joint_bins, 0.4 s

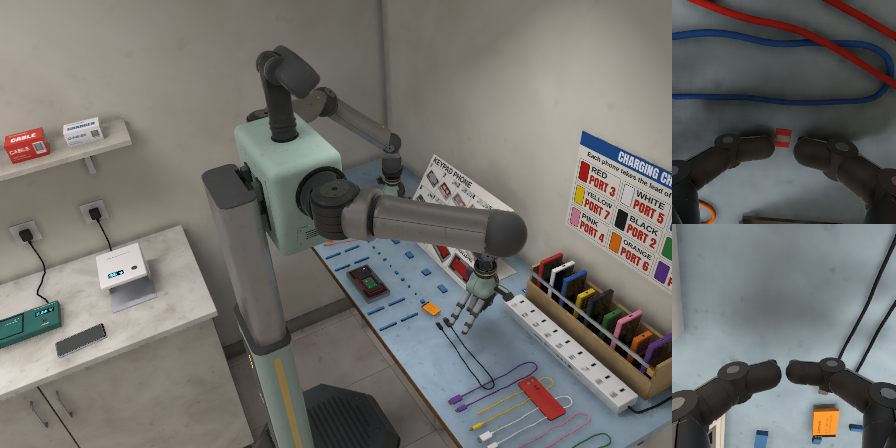R joints 92 50 -124 107 -58 -8 -50, 456 -287 924, 0 1 -100, -97 -25 0, 2, tips 0 -11 129, 23 103 129, 0 9 130, -23 103 129. L joints 81 42 -122 77 -51 0 -49, 544 350 851, 1 1 -100, 100 7 1, 12, tips 0 16 129, 23 -103 129, 0 -14 130, -23 -102 129. Torso joints 882. Base. Camera -286 -1141 2066, 29 75 -59, 90 -43 -10

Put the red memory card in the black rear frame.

128 128 128 128 128 128 128 7 128 128 128 128 128 128 128 128 128 128 128 128 127 127 128 126 129 128 128 19 128 125 129 128 128 128 128 130 128 128 128 128 128 128 128 128
